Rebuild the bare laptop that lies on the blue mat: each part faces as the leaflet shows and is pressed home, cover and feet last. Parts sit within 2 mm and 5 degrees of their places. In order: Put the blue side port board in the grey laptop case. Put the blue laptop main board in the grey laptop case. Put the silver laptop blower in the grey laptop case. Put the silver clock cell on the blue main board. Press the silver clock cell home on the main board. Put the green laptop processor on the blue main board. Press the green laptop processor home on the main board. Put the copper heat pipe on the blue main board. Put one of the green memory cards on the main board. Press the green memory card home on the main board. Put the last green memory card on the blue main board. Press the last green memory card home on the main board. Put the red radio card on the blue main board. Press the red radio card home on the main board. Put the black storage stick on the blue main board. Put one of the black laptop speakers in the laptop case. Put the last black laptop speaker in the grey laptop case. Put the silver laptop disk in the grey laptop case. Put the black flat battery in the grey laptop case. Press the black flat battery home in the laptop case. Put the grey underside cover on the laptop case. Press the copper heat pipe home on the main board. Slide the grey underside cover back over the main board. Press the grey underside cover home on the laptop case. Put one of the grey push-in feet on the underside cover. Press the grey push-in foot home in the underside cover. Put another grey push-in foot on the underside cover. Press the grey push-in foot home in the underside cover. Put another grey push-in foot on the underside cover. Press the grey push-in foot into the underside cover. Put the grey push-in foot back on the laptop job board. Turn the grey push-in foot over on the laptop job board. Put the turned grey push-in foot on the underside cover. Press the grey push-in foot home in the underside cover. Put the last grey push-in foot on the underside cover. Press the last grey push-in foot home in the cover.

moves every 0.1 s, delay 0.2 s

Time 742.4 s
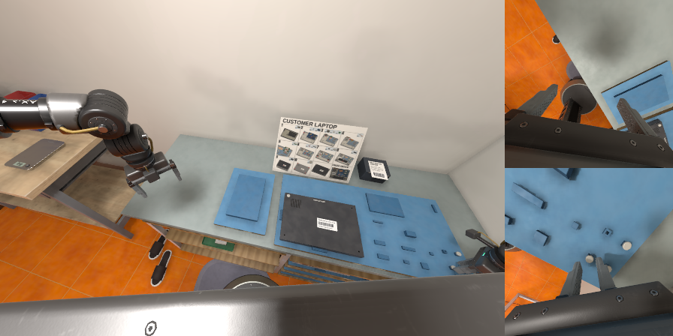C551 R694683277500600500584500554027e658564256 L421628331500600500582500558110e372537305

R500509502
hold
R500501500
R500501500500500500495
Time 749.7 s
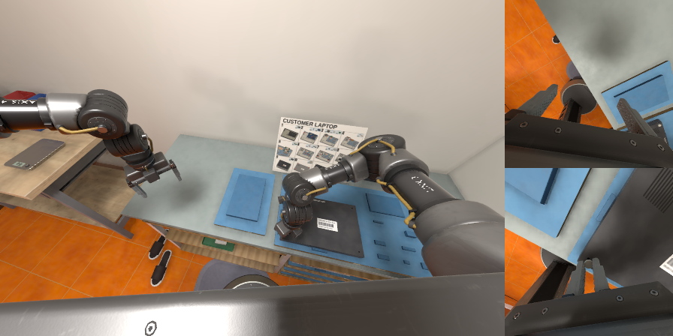C551 R535679307500600500585500553015e586585328 L421628331500600500582500558110e372537305

hold
R500506501
R500510501
R500511501
R500510501
R500509501
R500508501500500500510
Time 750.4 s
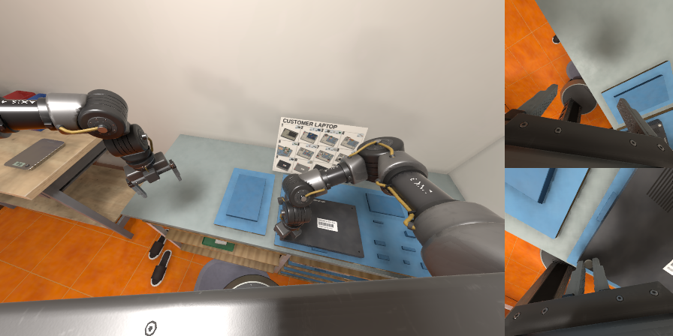C551 R535681307500600500585500553015e586587328 L421628331500600500582500558110e372537305

R500505501500500500506
R500503501
hold
hold
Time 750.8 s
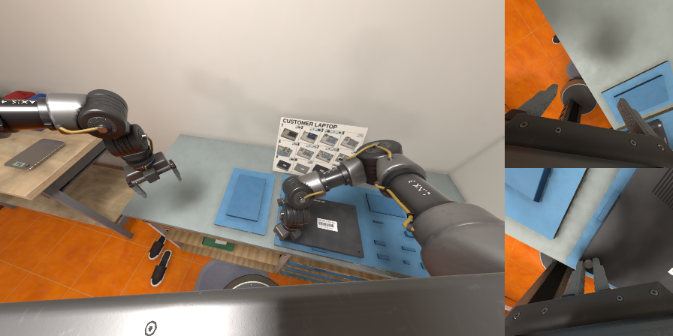C551 R535684307500600500585500553021e586589327 L421628331500600500582500558110e372537305

R500498501
R500495501
R500494501
R500496502
hold
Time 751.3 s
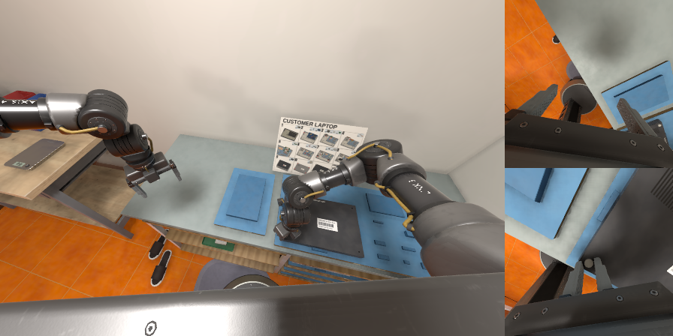C551 R534682307500600500585500553021e586588327 L421628331500600500582500558110e372537305

hold
hold
R500502501500500500479
hold
hold
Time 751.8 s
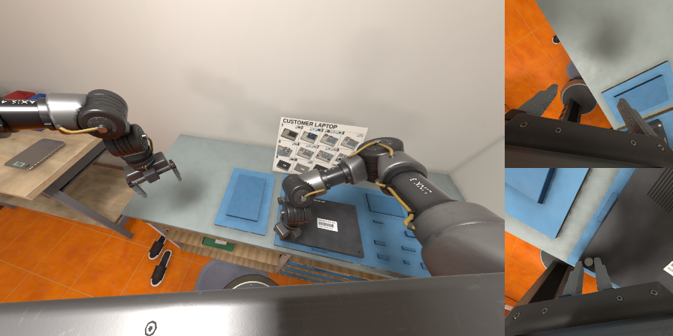C551 R534681307500600500585500553021e586587328 L421628331500600500582500558110e372537305

hold
R500503501
R500506501
R500509501
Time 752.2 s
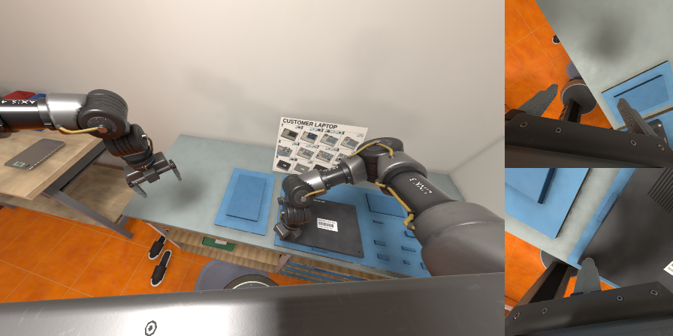C551 R534681307500600500585500553000e586587328 L421628331500600500582500558110e372537305

R500509502
R500509502
R500512501
R500512502
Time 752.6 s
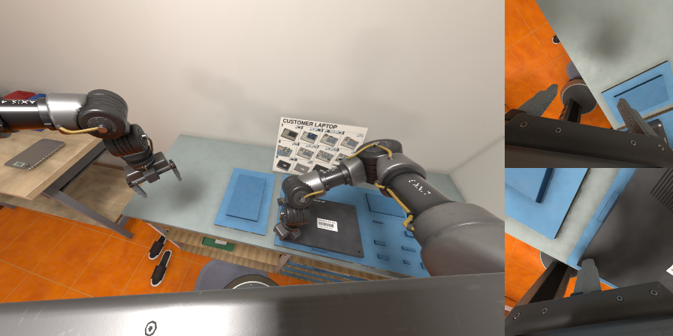C551 R534683307500600500585500553000e586588327 L421628331500600500582500558110e372537305

R500512502
hold
hold
R500507502
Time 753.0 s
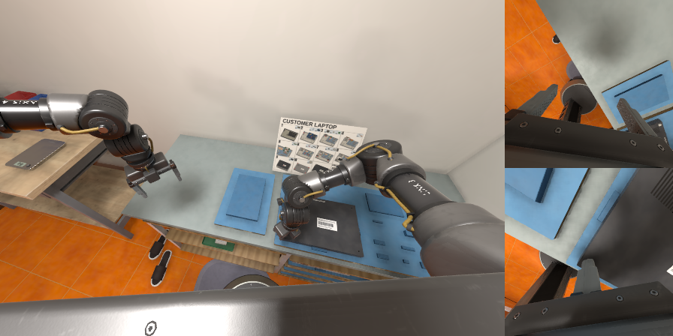C551 R534683308500600500584500553000e586589328 L421628332500600500582500558110e372538306

R501501501
R505491501
R509482500500500500510
R516483498500500500506
